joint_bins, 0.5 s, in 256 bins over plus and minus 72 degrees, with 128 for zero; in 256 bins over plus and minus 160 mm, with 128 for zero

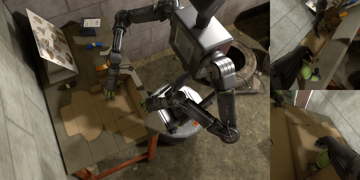R joints 60 38 -78 102 58 -51 20, 480 -57 817, -4 6 -100, 71 71 1, 71, tips 14 3 124, 21 87 125, 4 89 124, -12 90 122, -28 92 108. L joints 5 49 -33 142 21 -65 31, 350 132 848, 18 -11 -98, -85 48 -21, 28, tips 16 -17 107, 16 -77 108, 6 -44 74, -10 -40 66, -21 -39 60. Torso joints 396. Base. Camera 613 589 1995, -18 -45 -87, -91 41 -2

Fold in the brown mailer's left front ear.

128 128 128 128 128 128 128 179 128 128 128 128 129 128 128 128 128 128 128 128 128 128 128 152 130 121 102 162 144 100 76 128 128 128 128 128 128 128 128 128 128 128 128 128 128 128 128 128 128 128
